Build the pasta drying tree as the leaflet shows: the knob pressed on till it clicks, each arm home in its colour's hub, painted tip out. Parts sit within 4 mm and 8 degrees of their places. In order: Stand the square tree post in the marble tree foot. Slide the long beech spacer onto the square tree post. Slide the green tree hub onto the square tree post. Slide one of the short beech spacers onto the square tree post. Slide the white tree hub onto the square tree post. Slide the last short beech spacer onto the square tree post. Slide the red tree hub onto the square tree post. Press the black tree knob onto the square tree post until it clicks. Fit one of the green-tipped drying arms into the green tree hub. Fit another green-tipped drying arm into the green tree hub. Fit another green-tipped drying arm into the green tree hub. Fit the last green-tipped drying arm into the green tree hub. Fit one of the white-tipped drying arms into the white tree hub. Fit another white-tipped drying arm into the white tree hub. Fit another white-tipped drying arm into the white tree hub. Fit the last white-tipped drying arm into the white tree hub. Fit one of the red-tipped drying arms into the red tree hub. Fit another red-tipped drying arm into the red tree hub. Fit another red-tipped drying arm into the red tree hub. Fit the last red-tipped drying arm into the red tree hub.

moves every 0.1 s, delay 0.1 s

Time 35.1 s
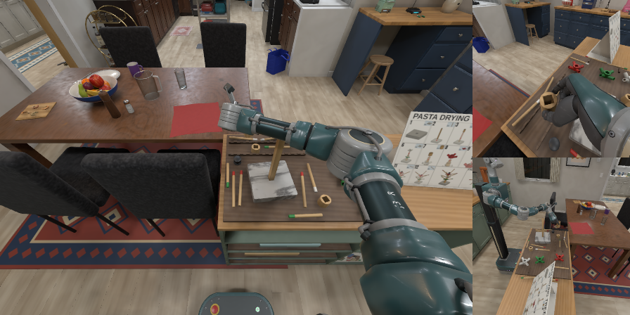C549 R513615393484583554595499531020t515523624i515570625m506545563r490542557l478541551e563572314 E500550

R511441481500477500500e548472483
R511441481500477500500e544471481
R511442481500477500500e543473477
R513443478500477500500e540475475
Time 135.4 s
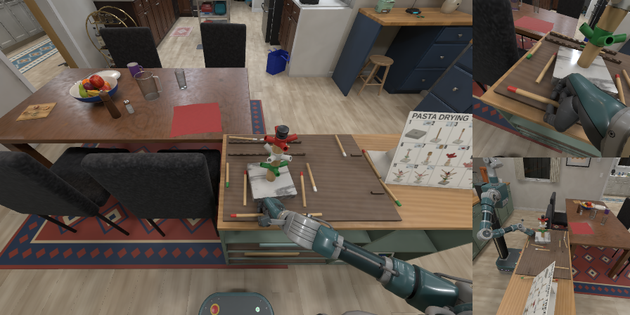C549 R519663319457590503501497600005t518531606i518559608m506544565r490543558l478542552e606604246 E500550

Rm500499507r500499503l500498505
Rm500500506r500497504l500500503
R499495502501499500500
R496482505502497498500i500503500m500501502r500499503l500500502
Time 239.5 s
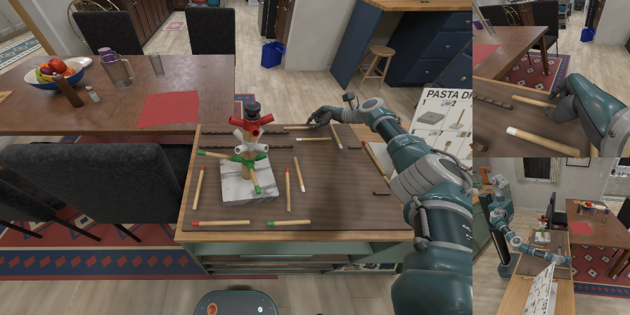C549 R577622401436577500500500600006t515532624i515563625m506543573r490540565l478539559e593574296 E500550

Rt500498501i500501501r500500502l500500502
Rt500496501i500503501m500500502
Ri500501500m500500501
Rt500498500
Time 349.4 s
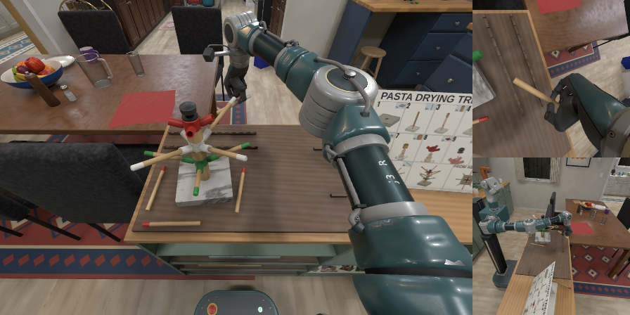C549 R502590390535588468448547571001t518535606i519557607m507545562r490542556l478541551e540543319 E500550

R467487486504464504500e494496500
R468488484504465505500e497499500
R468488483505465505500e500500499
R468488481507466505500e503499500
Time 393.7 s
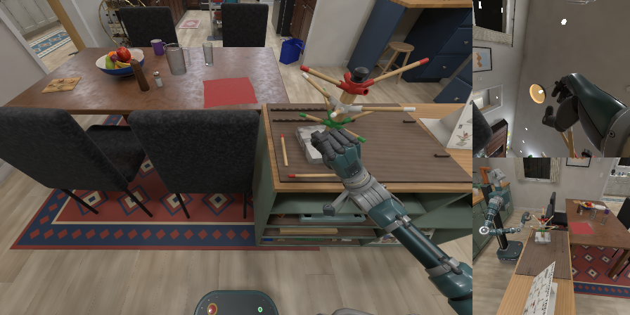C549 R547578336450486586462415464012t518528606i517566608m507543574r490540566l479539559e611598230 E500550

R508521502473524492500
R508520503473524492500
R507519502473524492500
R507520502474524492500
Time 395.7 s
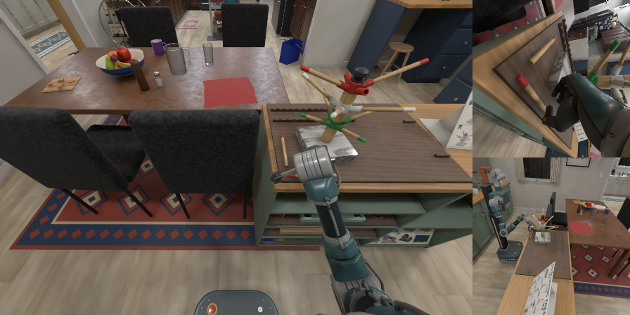C549 R566623341557582501499500600012t518528606i517566608m507543574r490540566l479539559e568630257 E500550

hold
R500499500
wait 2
R500499499
hold
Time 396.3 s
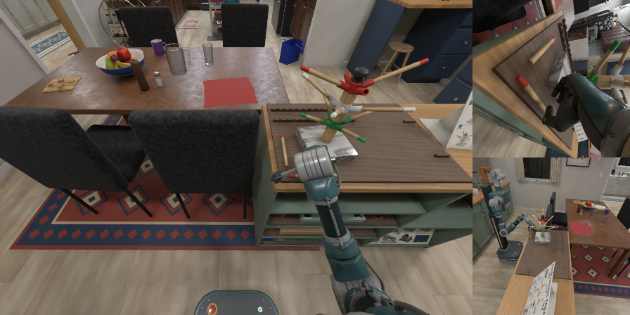C549 R567623342557582501498500600012t518528606i517566608m507543574r490540566l479539559e568630257 E500550

hold
R499508496
R499516494500501500500
R499518494
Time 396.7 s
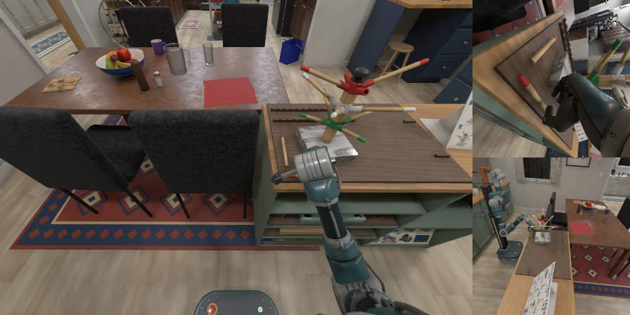C549 R567625341557582501499500600012t518528606i517566608m507543574r490540566l479539559e569630256 E500550

R499514496
R499508498
hold
hold
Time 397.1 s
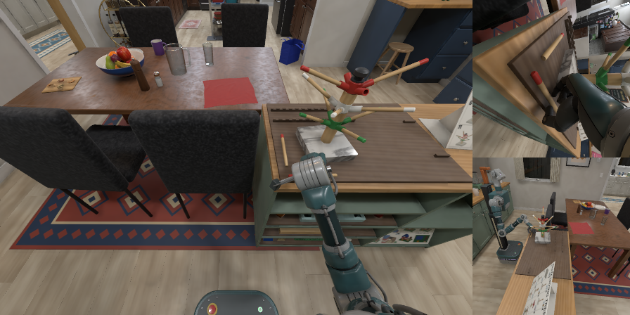C549 R567629340557582500499500600012t517528606i517566607m507543574r490540566l479539559e568631251 E500550

Rt500505500i500495500
hold
hold
Ri501495500
hold
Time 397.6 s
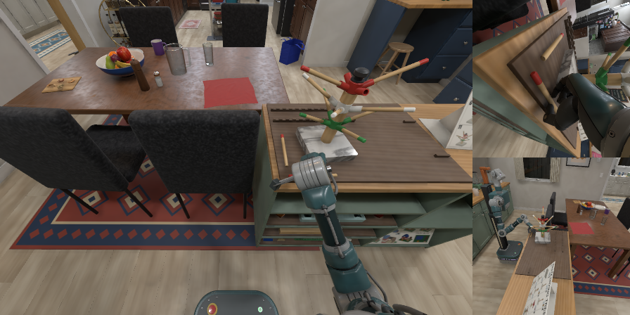C549 R567629340557582500500500600006t518532606i518563608m507543574r490540566l479539559e568631251 E500550

Rt500501500i501495500
Rt500502500i500495500
Rt500503500i500495500
Rt500503500i500498500
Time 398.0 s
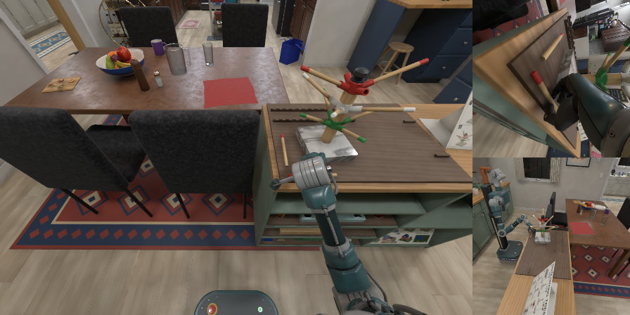C549 R567629340557582500500500600002t517534606i518559608m507543574r490540566l479539559e568631251 E500550

Rt500501499i500498499m500500499
Rt501503497i501495497m500500497r500500497l500500498
Rt501506497i502492496
Rm500500497r500500497l501500497
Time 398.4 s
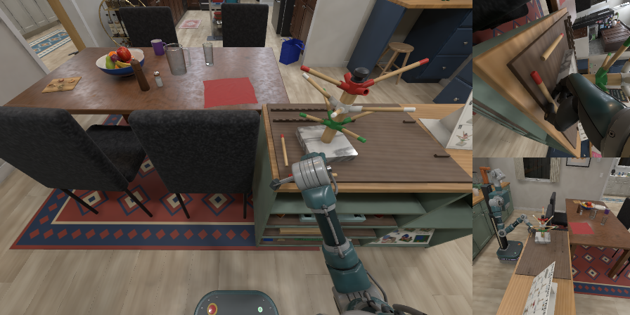C549 R567629340557582500500500600001t517535606i518558608m507543573r490540565l479539559e568631251 E500550

Rm500500497r500500497l501501497
Ri501492496m500500497
Rm500500497r500500497l500500498
Rt500507497m500500497r500500497l500500498
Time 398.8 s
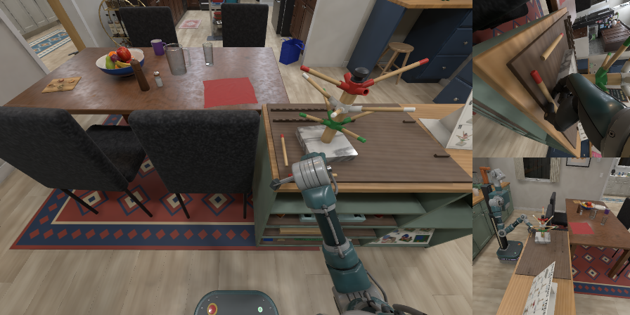C549 R567629340557582500500500600001t518535606i519558608m507543569r490540561l479540555e568631251 E500550

R499500499
R499493499m500500497r500501497l500501498
R499484498500499500500
R499470495499495499500t500506498i501493497m500500497l500501498
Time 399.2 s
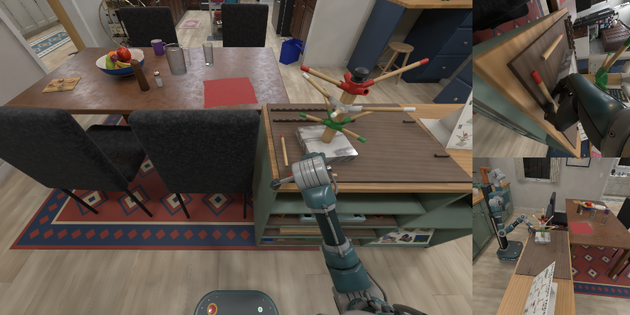C549 R567629340557582500499500600001t518535606i519558608m507543566r490540559l479540553e568631252 E500550

R498460491498491498500t500503499i500495498m500501498r500501499
R498450485496484498500t500502499i500496498l500501499
R497446479494479497500i501496498m500501501l500501500
R497450479494478497500t501503498r499501501l500500501e529477524
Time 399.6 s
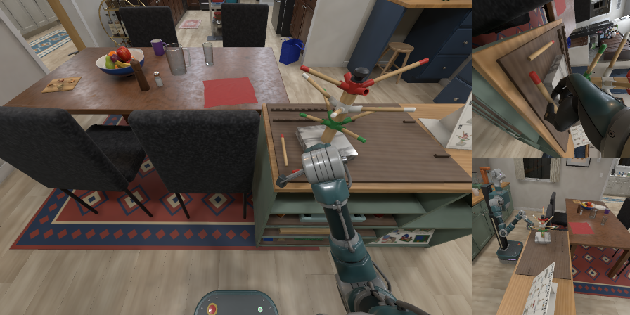C549 R567614337558582505487503599001t517535606i518558608m507544563r490542557l478541551e572628258 E500550

R497458482495480497500t501504498i501495498m500500501r499501500e555458518
R497464483494481496500t501506497i501494497m500500499l501500500e572442512
R498461480492479495500i501494496r500501499e572430509
R497456477490475493500t500507497i501493496l500501499e557428509
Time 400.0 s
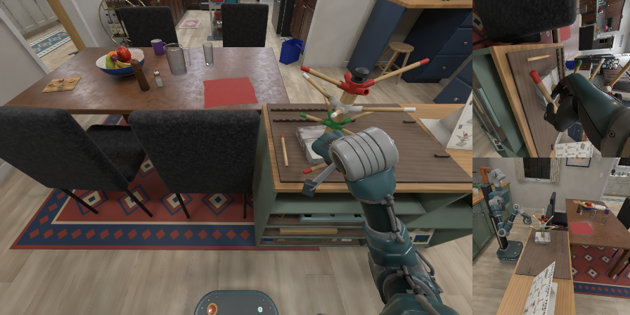C549 R566597330559579516460512591001t518534606i519557608m507545564r490543557l478541552e591613265 E500550

R497452476488473491500e545427509
R496453476486473490500t500508496r500500499e536429507
R497455478485475490500e527431505
R497458479485477490500e520435502
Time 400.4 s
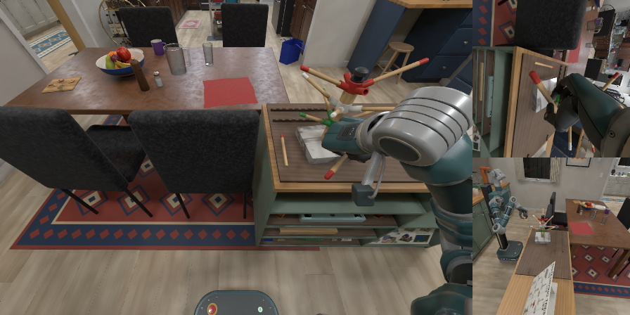C549 R565579321562574526434531568001t518535606i518557608m507545563r490543556l478542551e610584270 E500550

R498462482485479491500e515439498
R499466484485482493500e510444495
R501469485485485494500
R504471486485487495500t500506497
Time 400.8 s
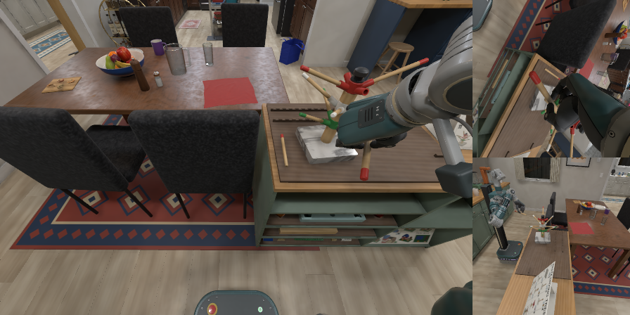C549 R565563314563571530424552538001t518535606i518557608m507545563r490543556l478542551e616560271 E500550

R507475488485489496500i501494497e507458482
R510477490486491497500t500505498i501495497e508459476
R512478490486491498500t500506497i501494496e505464477
R520482493485492503500t501505498i501495497e505477476
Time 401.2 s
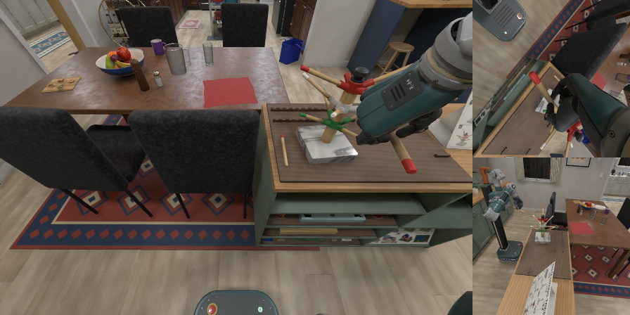C549 R568553309564573525423562514001t517535606i518557608m507545563r490543556l478542551e617543266 E500550

R531488497483494509500t501504498e507484469
R538494505484496515500t501505498i501494497e508494470
R538498520489498521500t500506497i501494496e505502483
R532503536494500526500t500504498i501496498e502507497
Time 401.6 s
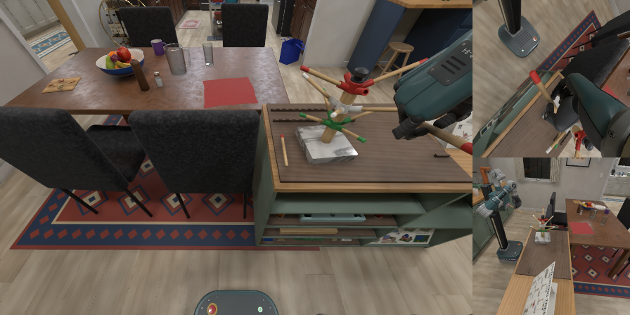C549 R579548308553584513416554493002t518534606i518557608m507545563r490543556l478542551e620536256 E500550

R522506549499501527500
R513508554504501525500
R507509555507501522500t500505498i501495497
R503510551507501518500t500506497i501494496
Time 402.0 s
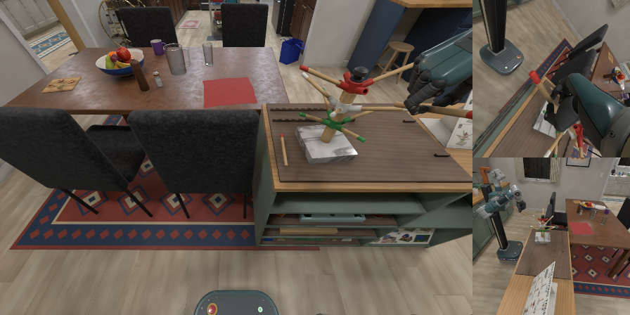C549 R588551325519598510402520492002t518534606i519557608m507545563r490543556l478542551e619537258 E500550

R500511543505500511500t500507497i501493496
R497511531503500505500
R496506515t501508496
R497501503501500500500t500507497
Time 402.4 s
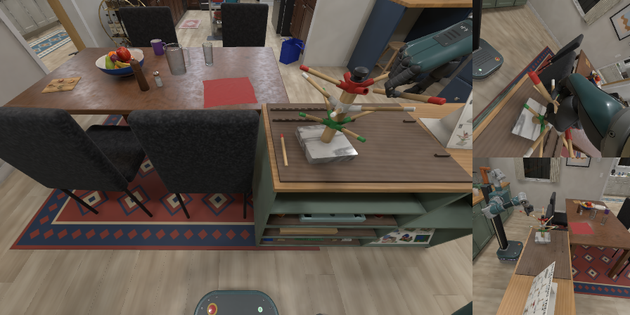C549 R589555343501599516400502493001t518535606i518557608m507545563r490543556l478542551e616538266 E500550

Rt500504498i501496497m500501499
Rt500503499i501497498m500501500
Rm500500501r500500501l501499501
Rm500499502
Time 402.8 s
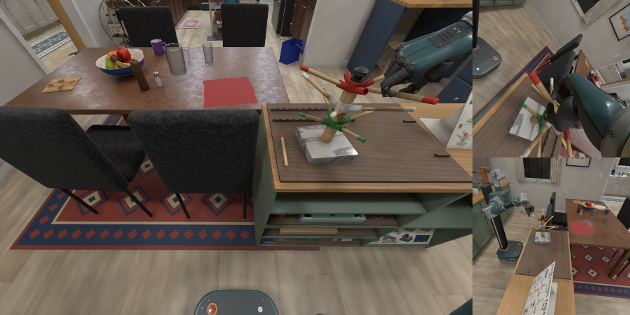C549 R588556344501599517400502493002t518535606i519557608m507545563r490543556l478542551e616538267 E500550

hold
R498499498
hold
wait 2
R498501501498498501500e497496505
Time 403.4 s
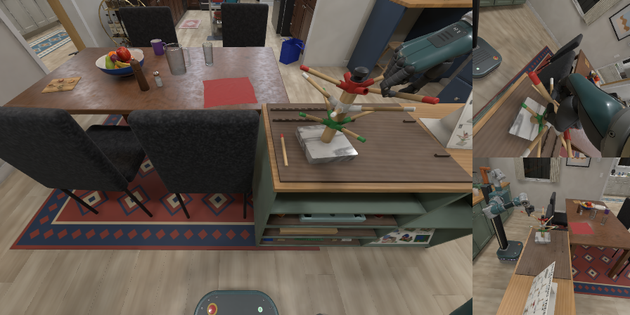C549 R588556344501599517400502493001t518535606i519557608m507544565r490543557l478541552e616538267 E500550

R497502502497497501500
R496503504
R497503505499499500500
R498503505
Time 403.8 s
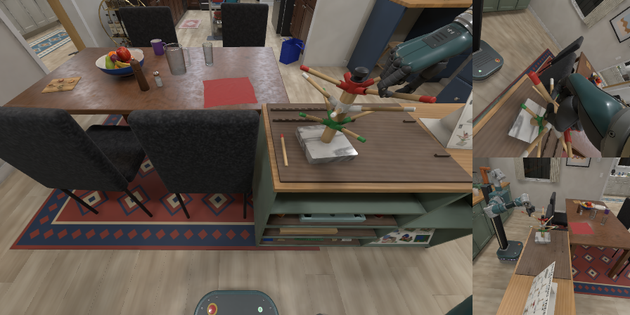C549 R587557346500599514400501490001t518535606i519557608m507544565r490543557l478541552e615537269 E500550

R499502505
hold
hold
hold
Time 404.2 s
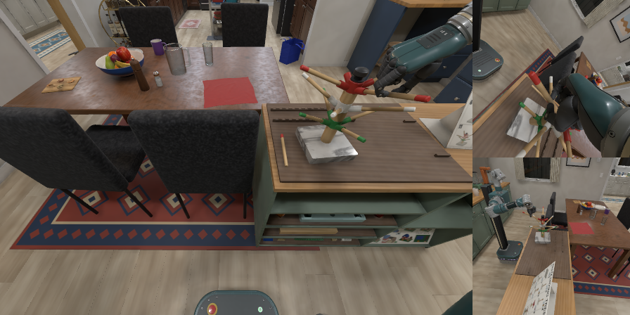C549 R587558348499599514401501490001t518535606i519557608m507544565r490543557l478541552e614537271 E500550

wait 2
R498503504
R497505510
R497507513
R497505511
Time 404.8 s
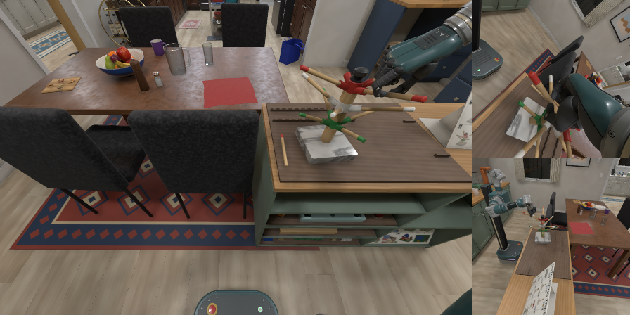C549 R587559350499599514401501490001t518535606i519557608m507544565r490543557l478541552e613537273 E500550

R498503506
hold
hold
hold
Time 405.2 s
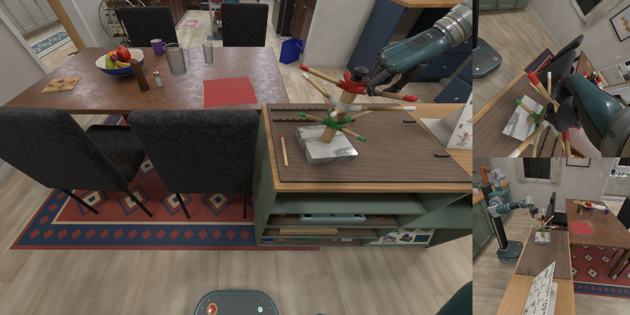C549 R587560353499599514401501490001t518535606i519557608m507544565r490543557l478541552e612537275 E500550

hold
Rt500502499i500497499r500500501
Rt500501500i500499500r500500501
Rt500499500i500501500r500500499
Rt500498500i500502500r500500499
Rt500497500
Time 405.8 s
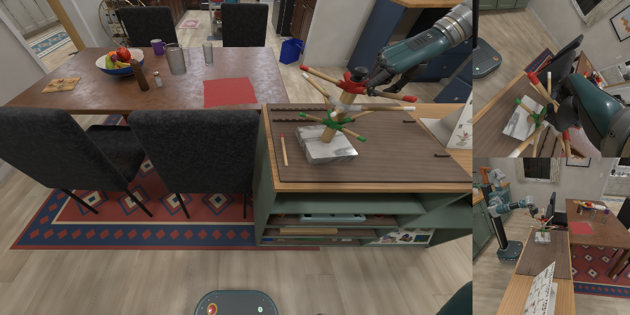C549 R587560353499599514401501490002t517534606i519558608m507544565r490543557l478541552e612537275 E500550

Rt500497500i500503500
Rt500495500i499506500m500499504r500499504l500499503
Rm500500506
Rt500498500i499504500m500499507r500499503
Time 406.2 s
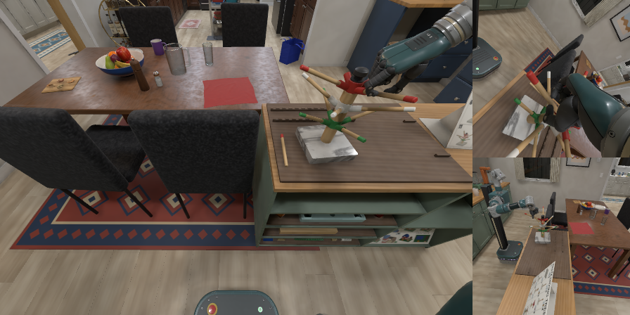C549 R587560353499599514401501490009t517530606i518563608m507544567r490542559l478540553e612537275 E500550

Rm500500506r500498504l500500502
R499497498
R499488497r500498503l500500502
R499477496r500500502
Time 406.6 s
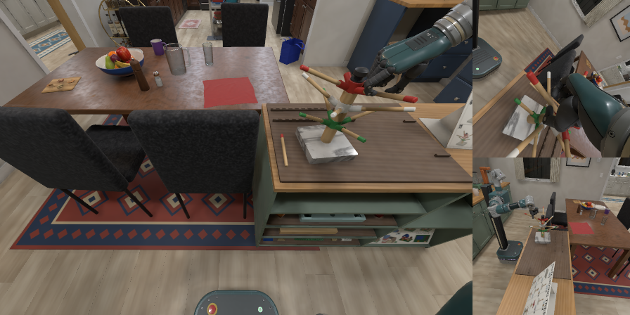C549 R587560353499599514401501490011t517529606i518565608m507543574r490540564l478540556e612537275 E500550

R498472495l500500502
R498473495r500501501e495488503
R499483496r500501501
Rr500500501l501499502
